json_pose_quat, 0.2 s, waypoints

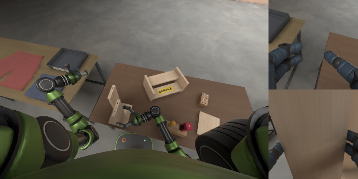R 277 93 183, 23 97 -9, 97 -23 0, 93, tips 0 -55 145, 12 56 146, -12 56 146. L 549 371 327, 86 0 -51, 0 -100 0, 36, tips 0 27 145, 12 -26 147, -12 -26 147. Base. Head 0 60. Camera 98 1 857, 50 0 -87, 0 -100 0
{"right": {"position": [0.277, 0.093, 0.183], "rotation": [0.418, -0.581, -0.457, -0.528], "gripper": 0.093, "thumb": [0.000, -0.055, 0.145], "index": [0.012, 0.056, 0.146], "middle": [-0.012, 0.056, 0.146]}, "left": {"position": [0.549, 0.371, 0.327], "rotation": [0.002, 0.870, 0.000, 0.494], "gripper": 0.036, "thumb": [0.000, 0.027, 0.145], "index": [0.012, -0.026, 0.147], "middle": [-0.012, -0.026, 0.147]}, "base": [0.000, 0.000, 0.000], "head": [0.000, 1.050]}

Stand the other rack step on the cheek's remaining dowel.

{"right": {"position": [0.277, 0.093, 0.181], "rotation": [0.420, -0.579, -0.459, -0.527], "gripper": 0.079, "thumb": [0.000, -0.015, 0.140], "index": [0.012, 0.022, 0.144], "middle": [-0.012, 0.022, 0.144]}, "left": {"rotation": [0.000, 0.869, -0.001, 0.495], "thumb": [0.000, 0.028, 0.146]}, "base": [0.000, 0.000, 0.001], "head": [-0.002, 1.051]}
